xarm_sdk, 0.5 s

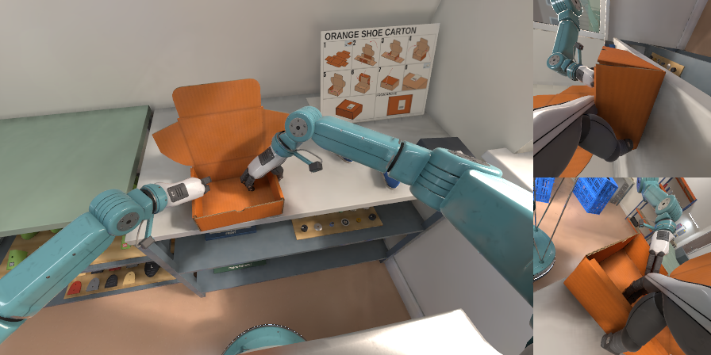R 525 -72 822, 17 -7 -98, -11 99 -9, 61, tips 15 8 124, 21 86 125, 4 84 125. L 535 118 829, 68 -2 -74, -14 98 -16, 8, tips 14 -37 123, 21 -58 124, 4 -61 125. Base. Head -10 52. Camera 151 -13 1330, 61 -11 -79, -17 -99 0
right.set_servo_cartesian([524.8, -72.2, 821.8, -174.7, 9.3, -172.8])
right.set_gripper_position(542)
right.move_thumb(15.2, 8.4, 124.2)
right.move_index(20.5, 85.7, 124.8)
right.move_middle(3.8, 83.6, 125.2)
left.set_servo_cartesian([534.9, 117.6, 828.6, -167.6, 41.0, -163.6])
left.set_gripper_position(67)
left.move_thumb(14.4, -37.0, 123.0)
left.move_index(21.2, -58.4, 123.9)
left.move_middle(4.4, -60.7, 124.9)
base.move(0.0, 0.0, 0.0)
head.move(-9.9, 52.0)

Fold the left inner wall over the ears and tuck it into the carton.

right.set_servo_cartesian([525.0, -72.6, 819.5, -174.2, 9.2, -172.7])
right.set_gripper_position(533)
right.move_thumb(15.2, 9.3, 124.2)
right.move_index(20.9, 84.4, 124.9)
right.move_middle(3.8, 83.4, 125.2)
left.set_servo_cartesian([536.8, 121.0, 836.1, -172.3, 44.3, -168.1])
left.set_gripper_position(0)
left.move_thumb(17.1, -63.1, 111.6)
left.move_index(20.2, -42.0, 117.6)
left.move_middle(4.2, -49.5, 120.7)
base.move(0.0, 0.1, 0.0)
head.move(-9.8, 52.0)
